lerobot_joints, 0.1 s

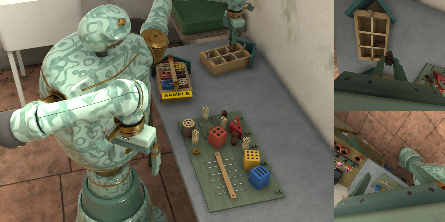R joints 148 41 -113 86 -103 135 -113, 440 -261 456, -1 0 -100, -96 -26 1, 110. L joints 77 126 -83 88 132 -98 49, 119 710 191, 1 0 -100, 84 -55 1, 24. Torso joints 347. Base. Camera 968 -748 1262, -48 57 -67, 77 64 -2
{"right_j1.pos": 148.2, "right_j2.pos": 41.5, "right_j3.pos": -112.8, "right_j4.pos": 86.5, "right_j5.pos": -103.3, "right_j6.pos": 134.8, "right_j7.pos": -113.1, "right_grip.pos": 100, "left_j1.pos": 77.1, "left_j2.pos": 126.1, "left_j3.pos": -82.7, "left_j4.pos": 88.0, "left_j5.pos": 132.0, "left_j6.pos": -98.4, "left_j7.pos": 48.6, "left_grip.pos": 22, "t1.pos": 347.4, "forward.pos": 0.0, "left.pos": 0.0, "turn_left.pos": 0.0}

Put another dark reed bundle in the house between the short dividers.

{"right_j1.pos": 148.3, "right_j2.pos": 41.4, "right_j3.pos": -112.8, "right_j4.pos": 86.4, "right_j5.pos": -103.3, "right_j6.pos": 134.9, "right_j7.pos": -113.1, "right_grip.pos": 100, "left_j1.pos": 78.5, "left_j2.pos": 124.0, "left_j3.pos": -85.2, "left_j4.pos": 78.2, "left_j5.pos": 131.6, "left_j6.pos": -98.3, "left_j7.pos": 45.1, "left_grip.pos": 18, "t1.pos": 347.5, "forward.pos": -0.1, "left.pos": 0.0, "turn_left.pos": 0.0}
